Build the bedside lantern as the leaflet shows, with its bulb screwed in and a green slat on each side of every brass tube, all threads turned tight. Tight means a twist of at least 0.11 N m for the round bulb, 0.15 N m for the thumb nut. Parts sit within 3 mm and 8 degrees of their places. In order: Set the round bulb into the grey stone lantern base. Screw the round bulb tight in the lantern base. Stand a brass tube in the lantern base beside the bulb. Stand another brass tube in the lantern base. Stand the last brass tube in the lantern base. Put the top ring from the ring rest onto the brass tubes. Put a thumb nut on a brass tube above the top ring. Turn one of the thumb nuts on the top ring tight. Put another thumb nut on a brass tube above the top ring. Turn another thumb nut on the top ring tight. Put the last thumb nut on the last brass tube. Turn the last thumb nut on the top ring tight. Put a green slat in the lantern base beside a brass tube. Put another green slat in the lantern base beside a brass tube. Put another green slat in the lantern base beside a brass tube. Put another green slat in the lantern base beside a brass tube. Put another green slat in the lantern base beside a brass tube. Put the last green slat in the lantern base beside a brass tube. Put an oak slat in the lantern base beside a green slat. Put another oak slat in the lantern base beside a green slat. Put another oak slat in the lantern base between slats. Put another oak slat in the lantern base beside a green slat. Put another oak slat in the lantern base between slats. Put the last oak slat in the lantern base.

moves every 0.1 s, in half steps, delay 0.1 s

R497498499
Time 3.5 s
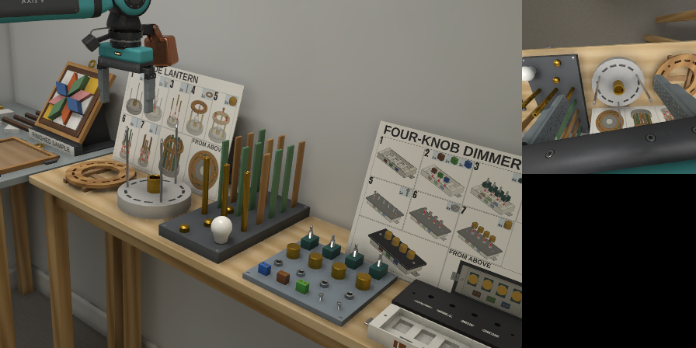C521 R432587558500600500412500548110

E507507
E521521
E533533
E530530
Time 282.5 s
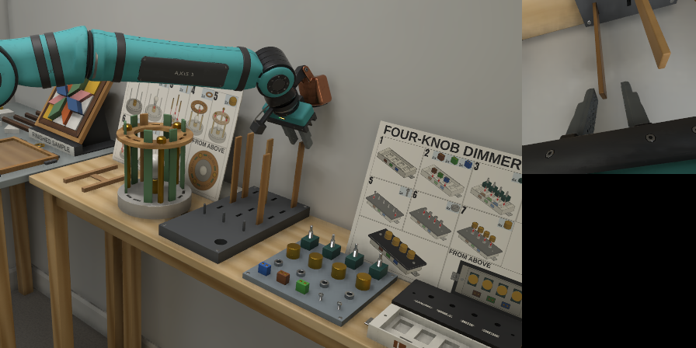C521 R531609580538579547422500562032

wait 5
R496496499
hold
hold
R497496500
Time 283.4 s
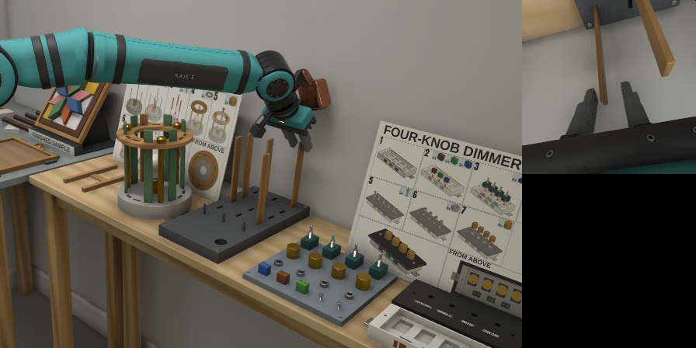C521 R531610580538579547422500562032

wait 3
R497496500500500500468
hold
hold
R497496498
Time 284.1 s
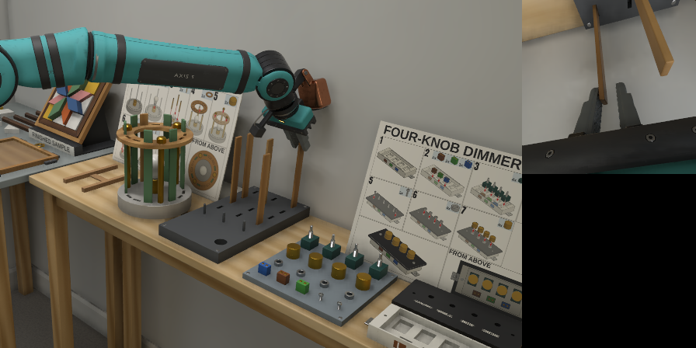C521 R531610580538580547422500562005

hold
hold
R498478499
R497446500
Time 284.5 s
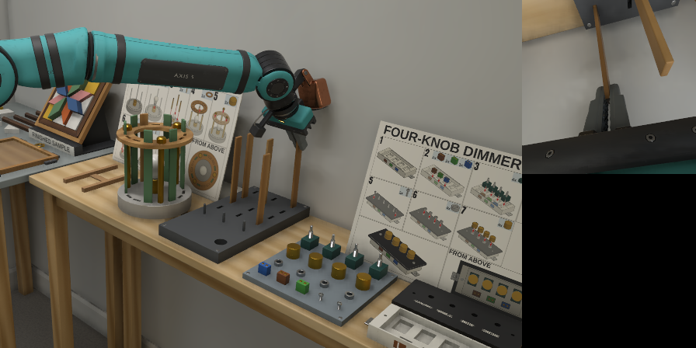C521 R531610580538580547422500562005

R496410499
R496382499500498500500
R496366499497490500500
R496360499492478501500
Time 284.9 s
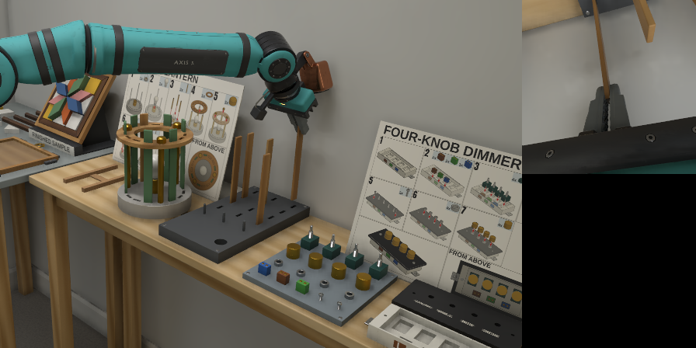C521 R531594580537580547421500562005

R493360499488466503500
R493360499486460504500
R473374499489456506500
R438398497491456505500
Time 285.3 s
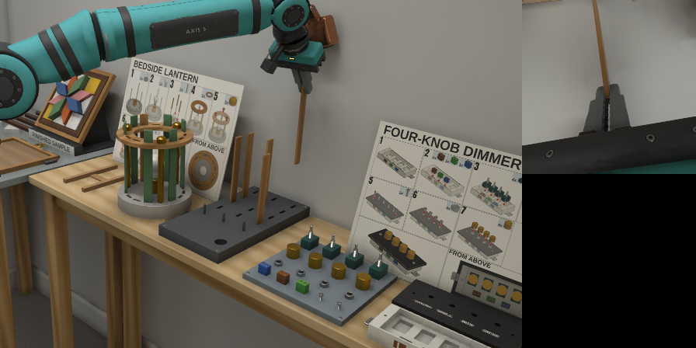C521 R530570580527584548411503545005

R398428496492456503500
R369452494493454504500
R355472493496454505500
R353484493496454506500
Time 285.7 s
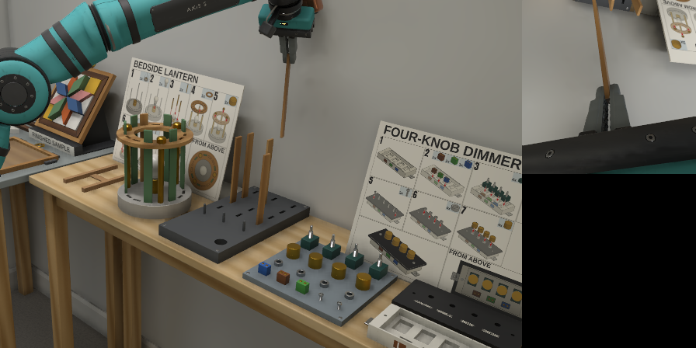C521 R513558579512587549402502520005

R353488491498456505500
R351488492499456504500
R350490492501454504500
R351492493503454506500
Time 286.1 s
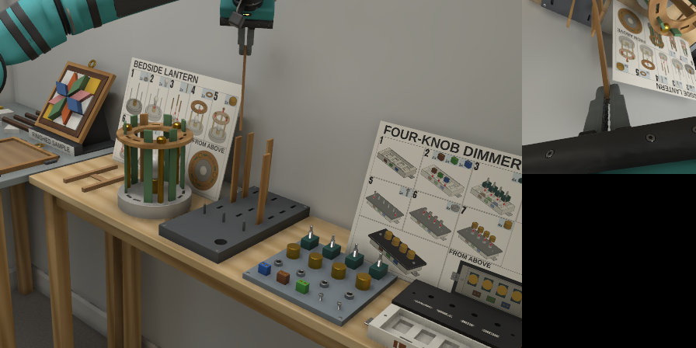C521 R488556578497587549400500493005

R351494492505454506500
R350496492508456506500
R350496492510456504500
R350496491510456505500
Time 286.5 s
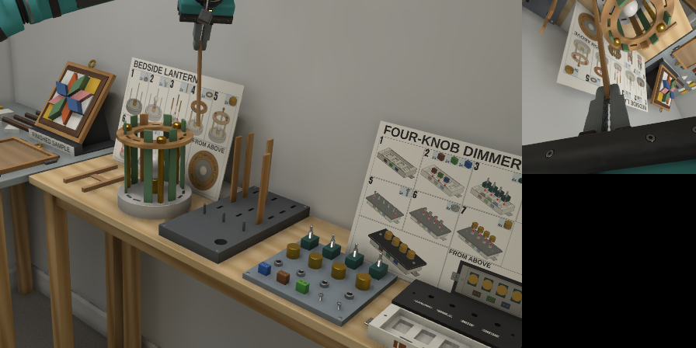C521 R462555577481585549406499466005

R358496491511458506500
R366498492511462505500
R390502493511468505500
R422508494508478503500
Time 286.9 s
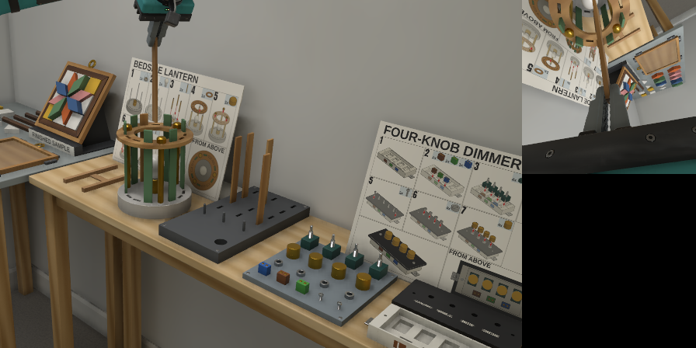C521 R435555575466581548418500442005

R454512497506486502500
hold
hold
hold
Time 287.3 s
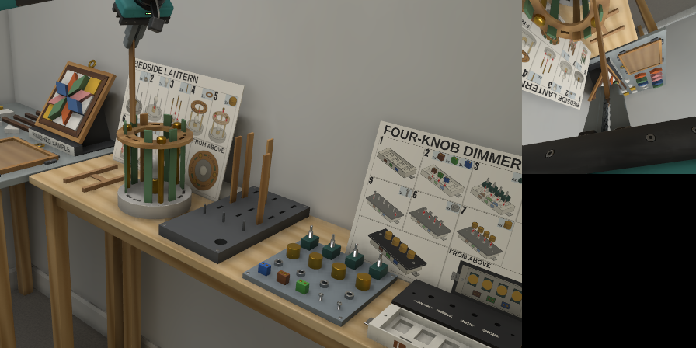C521 R430557575462580548422501437005

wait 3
R496498498
hold
hold
R493508497
R490520493
R486528492
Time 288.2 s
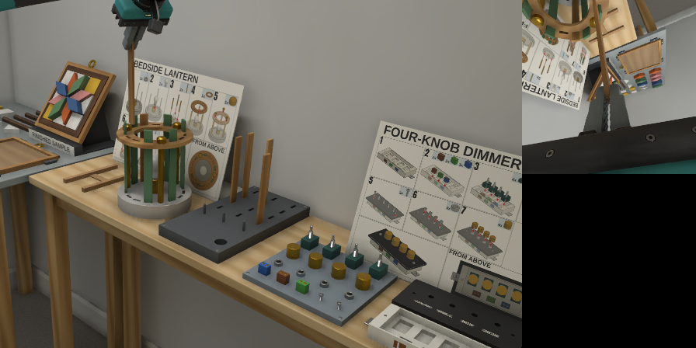C521 R430558575462579548422501437005

R486528492
R490526493
R493524497
R496522498
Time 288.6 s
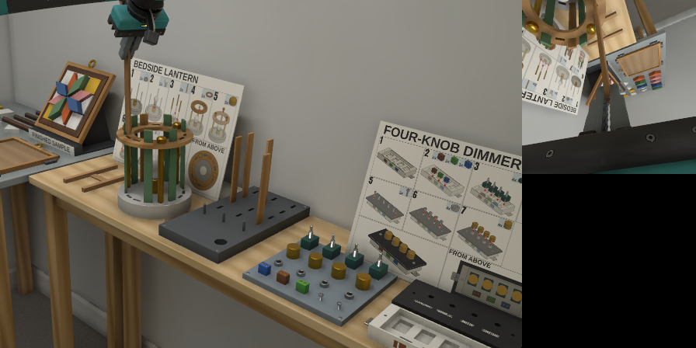C521 R428564573462579548422501437005

R496520498
hold
R496504498
hold
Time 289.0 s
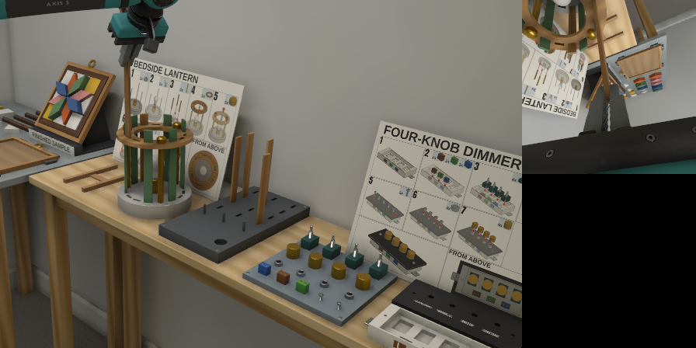C521 R428567573462579548422501437005

hold
R498522499
R497546501
R497562501499502502500
R498560499
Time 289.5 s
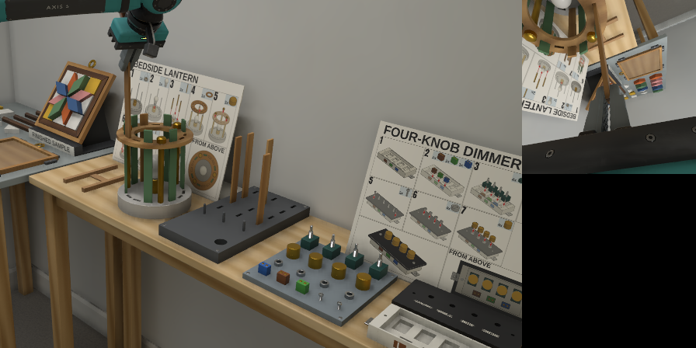C521 R428572574462579548422500437005

R498556499
R498556499
R496556498
R496556498
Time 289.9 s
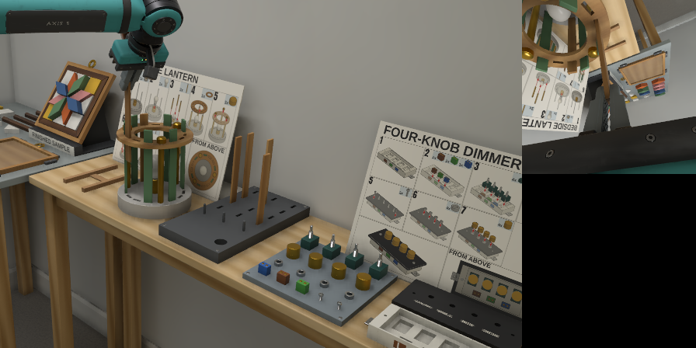C521 R428582574462579548422500438005

R496554498
R498554499
R498550499
R498544499
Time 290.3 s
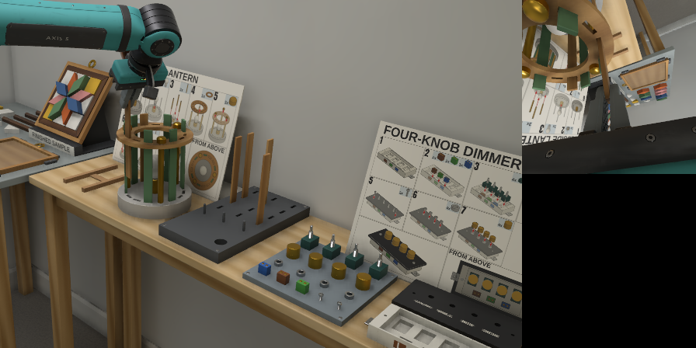C521 R428592574462579548422500438005

R496538498
R496534498
R496534498
R496534498
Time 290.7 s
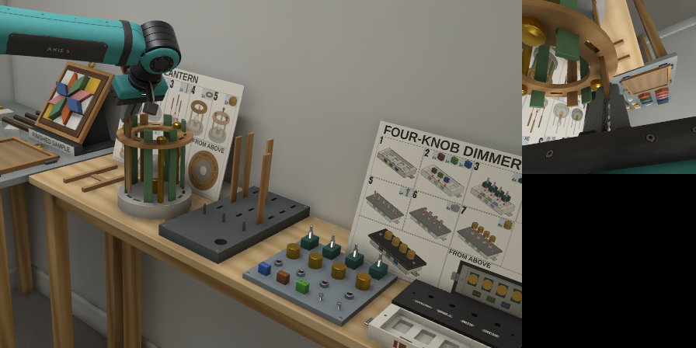C521 R428600574462579548421500438005

R496524498
hold
hold
hold
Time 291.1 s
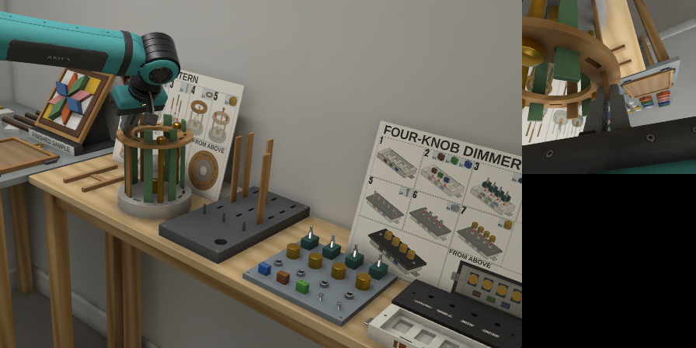C521 R428604574462579548421500438005

R498504499
R498508499500498500519
R498508499
R496504498
hold
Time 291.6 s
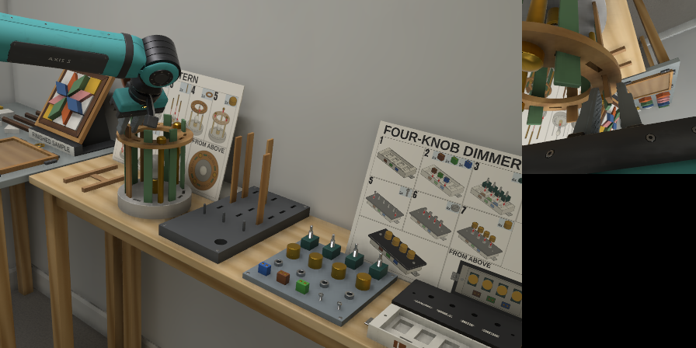C521 R428605574462579548422500438024

R496494498
R498472499
R502450501498502499500
R520444505492512499500
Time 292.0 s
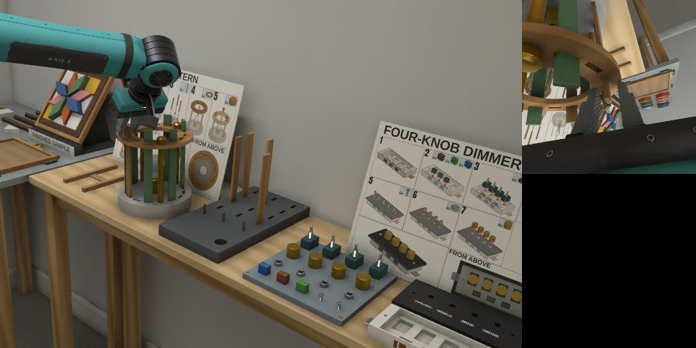C521 R428603574462579547422500437024

R542454510485524500500
R562470514480532502500
R571482515478536502508
R577492516478538501500
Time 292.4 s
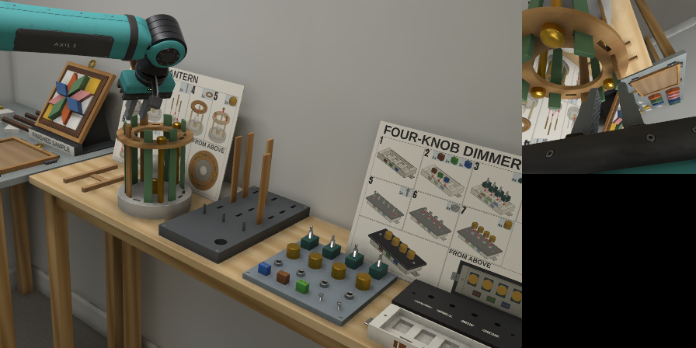C521 R436596575468584545414494449024

R578494517479540500500
R578496517480540499500
R576496516480540498500
R577500516482540498500
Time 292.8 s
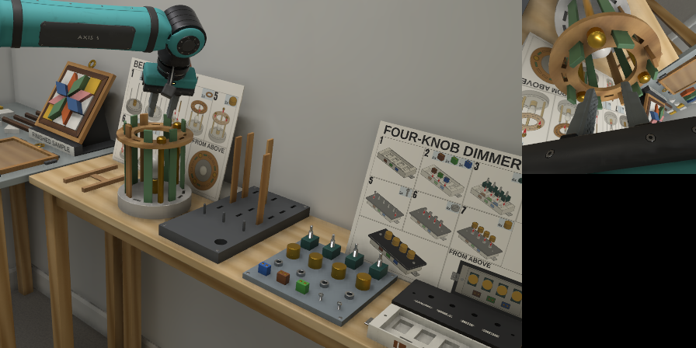C521 R450596578477589540405488473032

R577500516484540497500
R578500516484542496500
R577500517486542497500
R578502517485542495500
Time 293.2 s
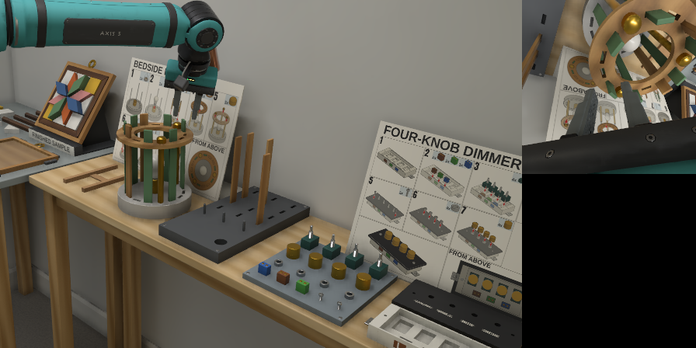C521 R465596581488593534401487499032

R577504516487542496500
R577504516489542494500
R577506516490542493500
R577508515491542493500
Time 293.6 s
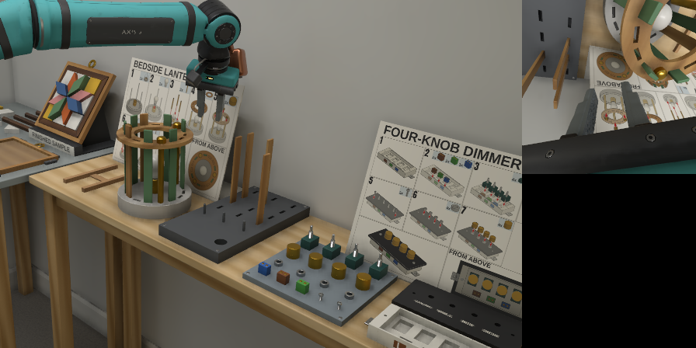C521 R479597584498596529404490525032

R576510516492544492500
R575514517494544492500
R571520515494542490500
R554538512494534492500
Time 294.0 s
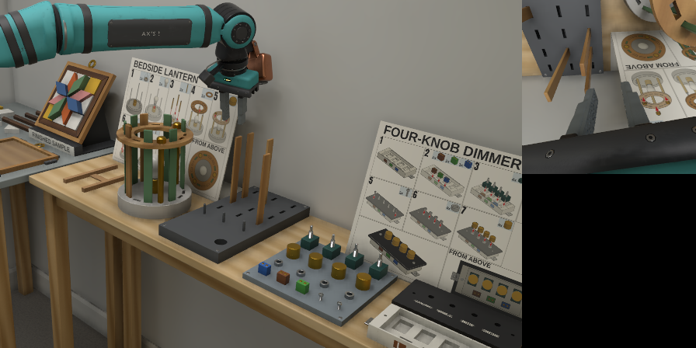C521 R493600587509597523413496550032

R535550506497526492500
R515554503
R504544499
R499526499
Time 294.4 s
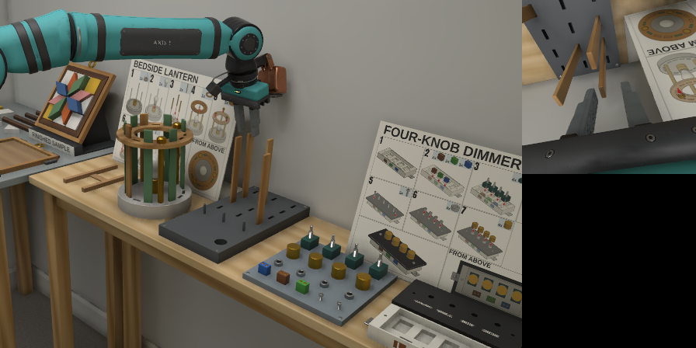C521 R499608589515597519422500562032

hold
hold
hold
R497496500500500500468
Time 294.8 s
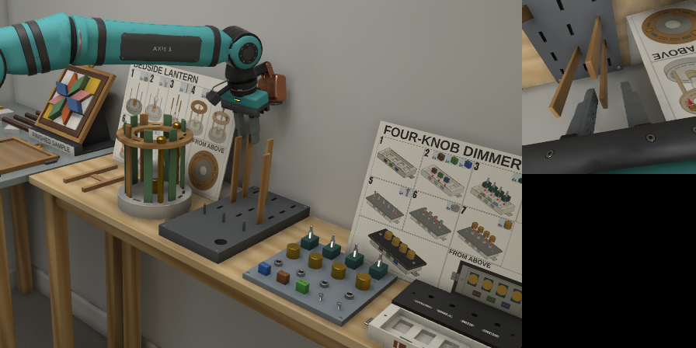C521 R499611589515597519422500562032

hold
hold
hold
R499492499
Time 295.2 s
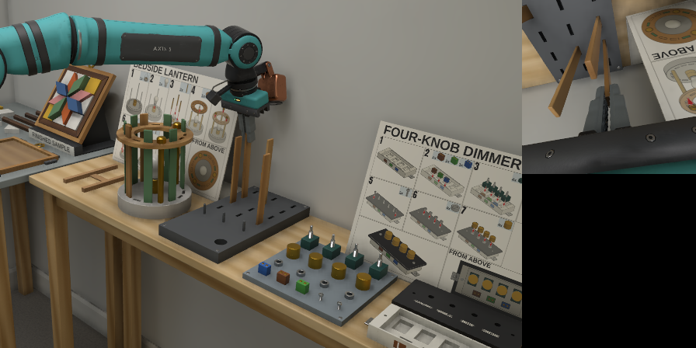C521 R499611589515597519422500562005

R499468499
R496438499
R496404499
R496384499500502500500
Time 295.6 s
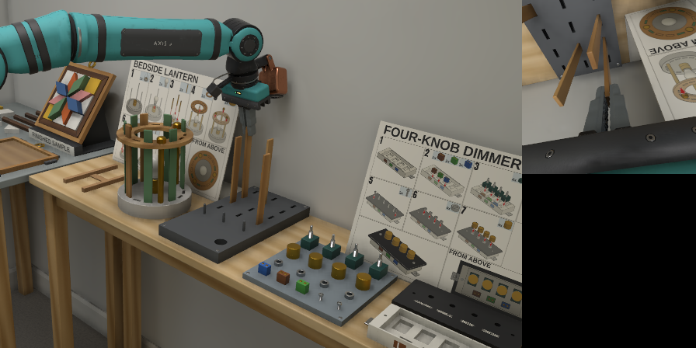C521 R499600589515597519422500562005

R499374499500510500500
R499370499499520501500
R499370499499526501500
R496372499499530501500
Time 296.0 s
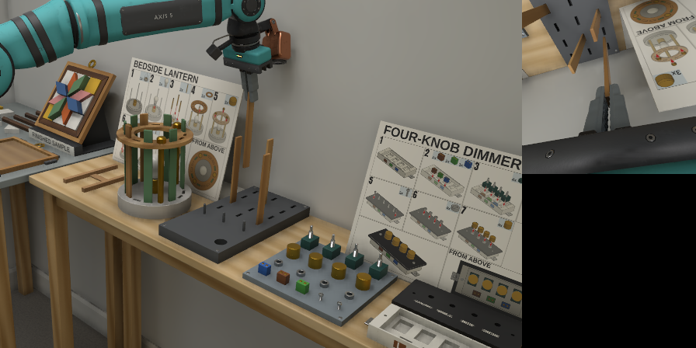C521 R499580589517597517428500569005

R484378500499530502500
R465388503500530500500
R433416509500530500500
R400446515498532499500
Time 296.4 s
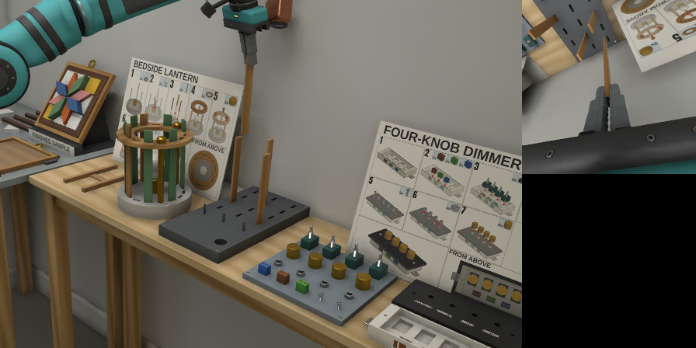C521 R495561589519597514442500581005

R380468516498532499500
R373478521500530500500
R373484520500530500500
R374490519500530500500
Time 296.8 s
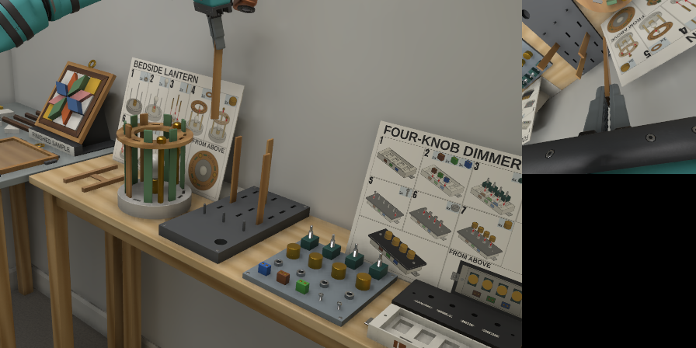C521 R474557593522597509459500591005

R373492518500530500500
R374494518501530498500
R383496516500528498500
R398498514500524498500
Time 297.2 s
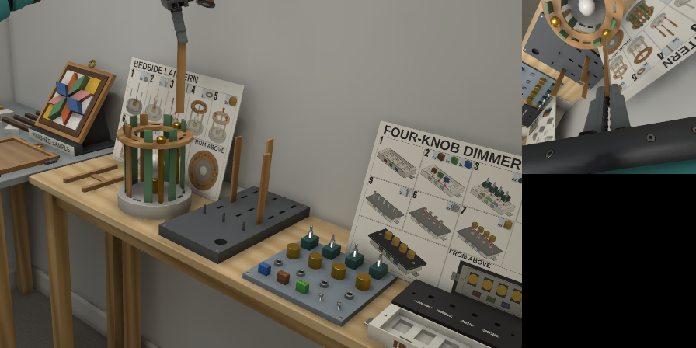C521 R452556596524597505476501597005

R426504510502518500500
R451510507
R476508502
R490504499500502500500
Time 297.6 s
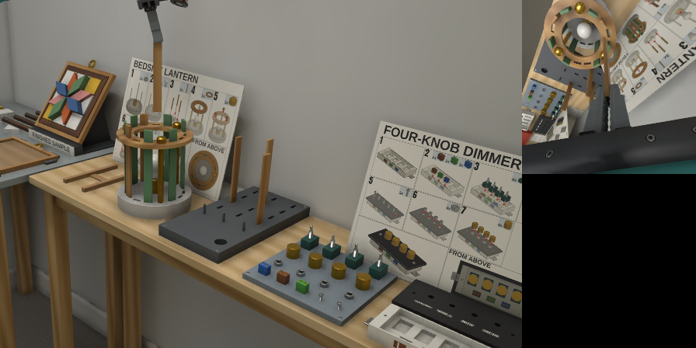C521 R442558598525597504484500599005

hold
hold
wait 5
R498508502
R498518506
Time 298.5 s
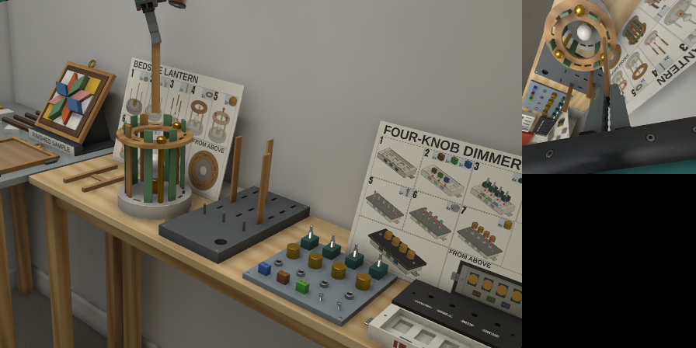C521 R442558598525597504485500599005

R498526510
R496528510
R496526508
R496524504
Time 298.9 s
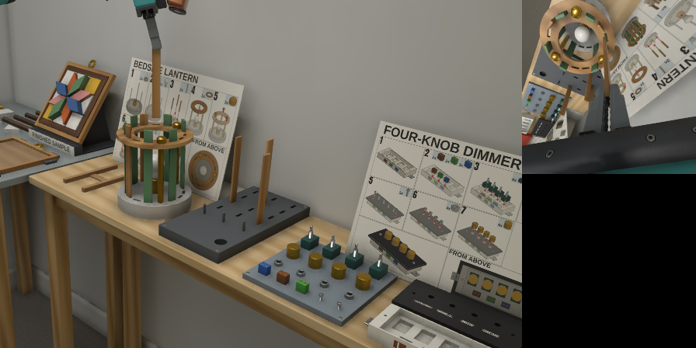C521 R442563599525597504485500599005

R498522500
R498518498
R498512498
hold
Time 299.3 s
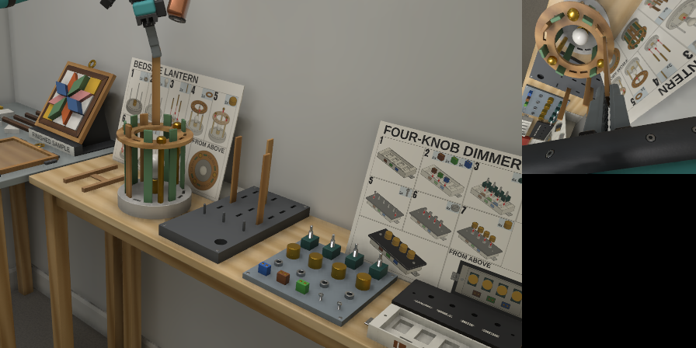C521 R442567600525597504485500599005

hold
hold
R498522500
R496546500
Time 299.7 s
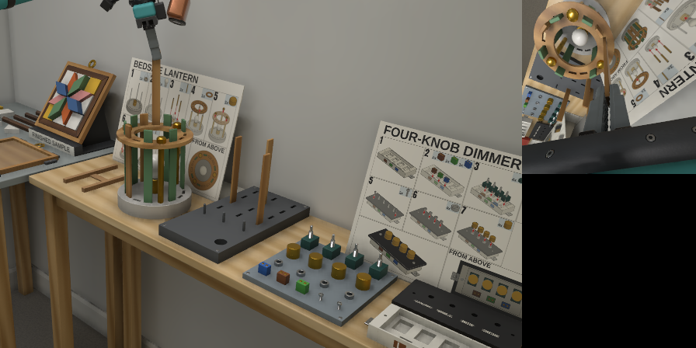C521 R442568600525597504485500599005

R496560500
R498558500
R498556498
R498558498
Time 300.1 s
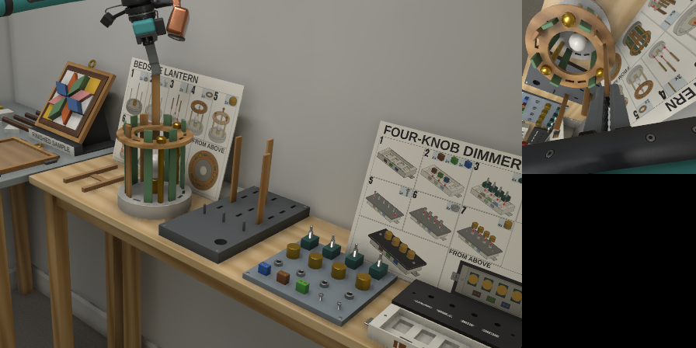C521 R442581600525597504485500599005

R498556498
R498554500
R498554500
R498554498
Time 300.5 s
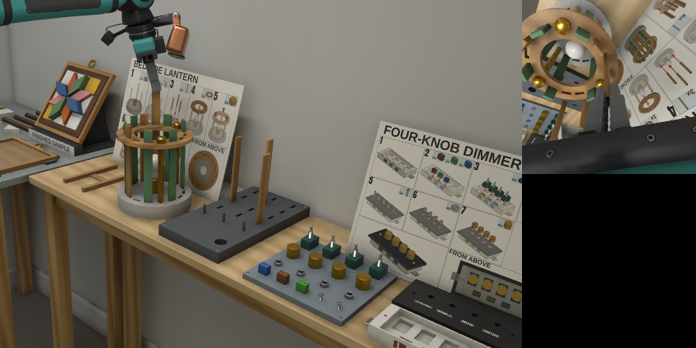C521 R442590600525597504485500599005

R498548498
R498542498
R496538498
R498536500
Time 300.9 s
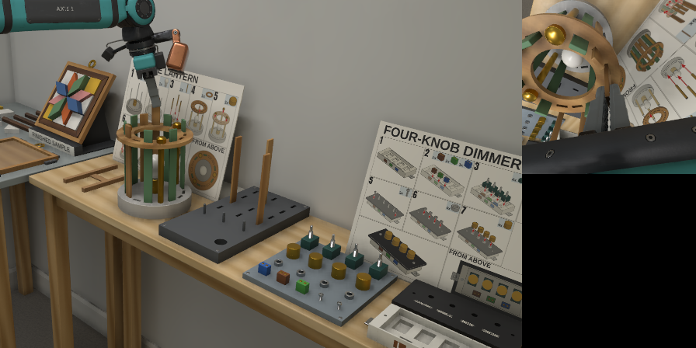C521 R442598600525597504485500599005

R498536498
R498532500
R498522498
hold
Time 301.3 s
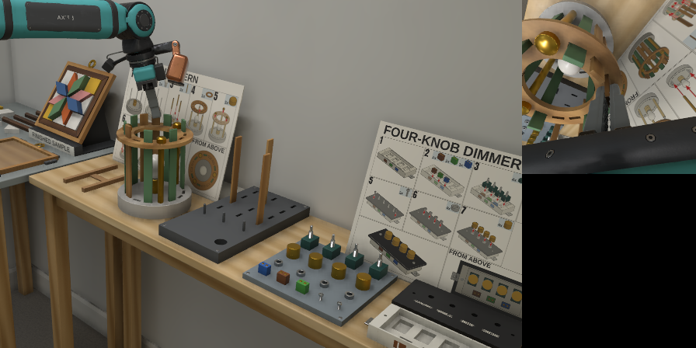C521 R442605600525597504485500599005

hold
hold
R498504500
R498508500500500500519
R498508500
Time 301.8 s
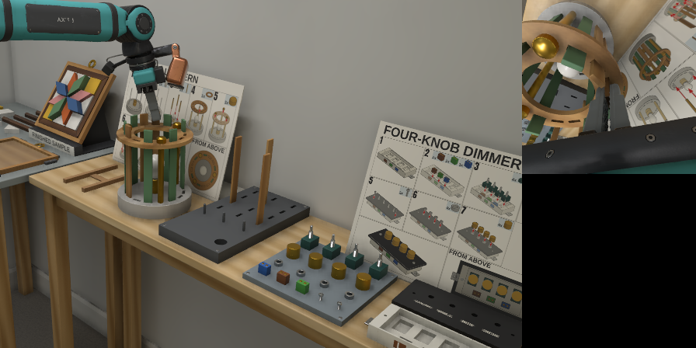C521 R442606600525597504485500599015

R498504498
hold
R498494498
R498470498
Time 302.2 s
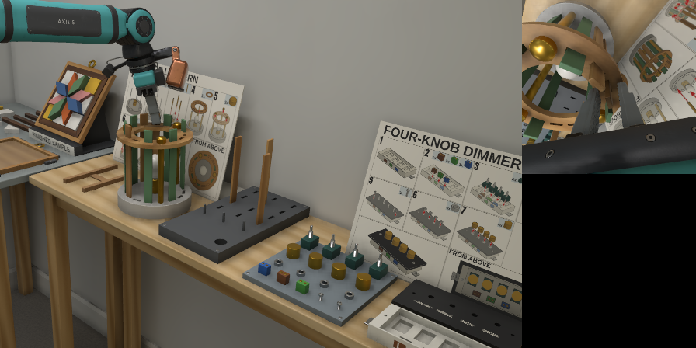C521 R442606600525597504485500599024

R504448496
R537440486
R575450474500500500508
R610468465
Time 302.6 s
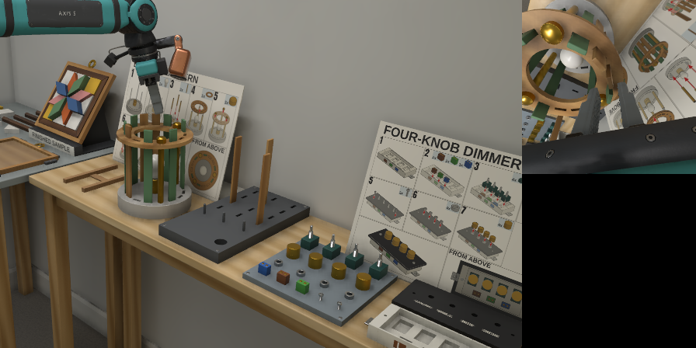C521 R450597597525597504485500599032

R622482462
R626490458
R624494458
R614498462498488500500
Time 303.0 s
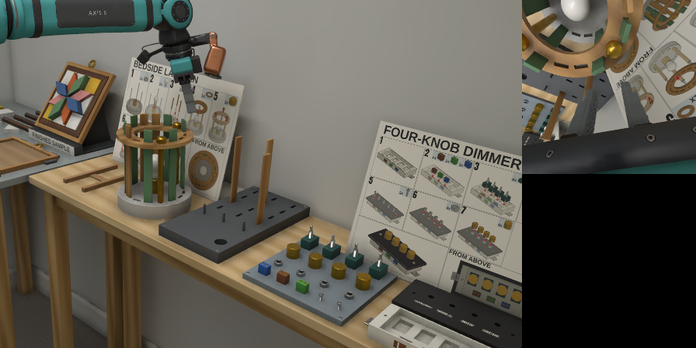C521 R469596591524597504484500599032

R600502467498476500500
R586502472498464502500
R579502475498458502500
R575504477500456502500
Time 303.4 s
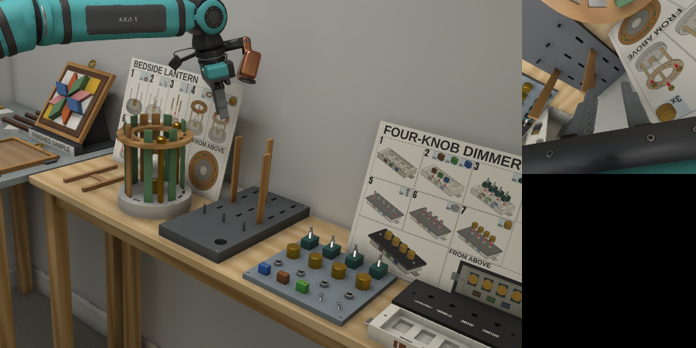C521 R486596586522597507466501594032

R574506477500454502500
R573506476500454500500
R572508478500454500500
R572514478500454500500
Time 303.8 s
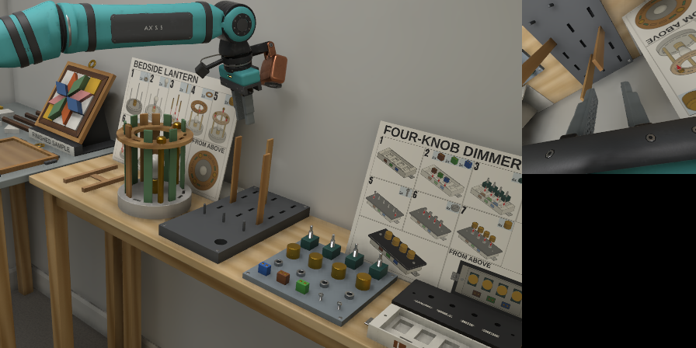C521 R500598582518598512441501581032

R569522478501456498500
R553538483503464500500
R534552489501472498500
R515554495
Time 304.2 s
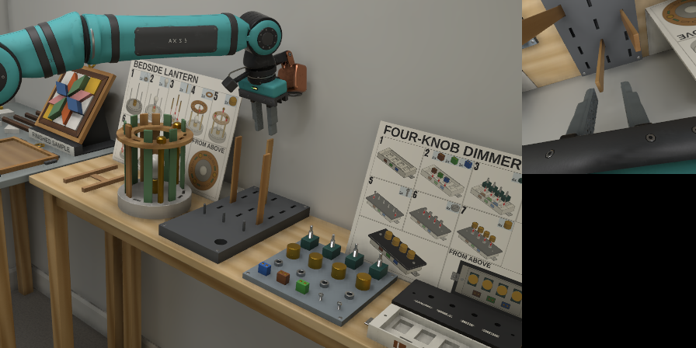C521 R510605579514598517424500565032

R504544496500492500500
R499526499
hold
R497500500
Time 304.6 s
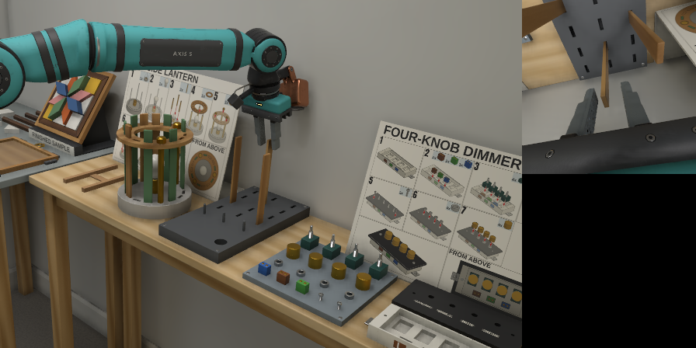C521 R511611579513598517422500562032

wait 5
R497496500
hold
hold
R494496500
R493496501500500500468
hold
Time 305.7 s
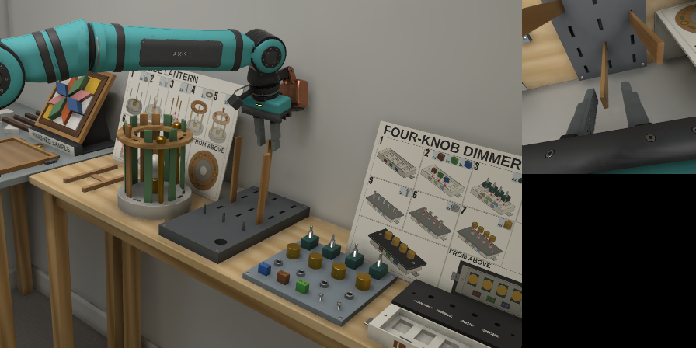C521 R511611579514598517422500562024

hold
hold
R497492500
R497468500
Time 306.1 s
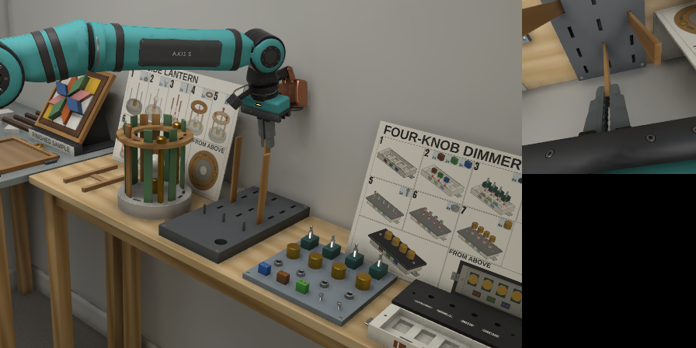C521 R511611579514598517422500562005

R497436500
R496404498
R496384498
R499374499500496500500
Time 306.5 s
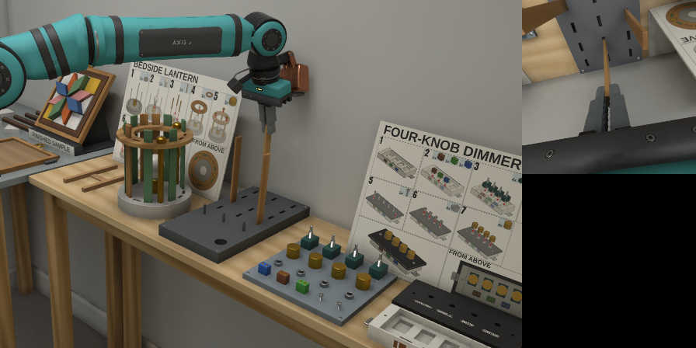C521 R511597579514598517422500562005

R497370500500492500500
R497370500500488500500
R493370498500486500500
R482378497500486500500
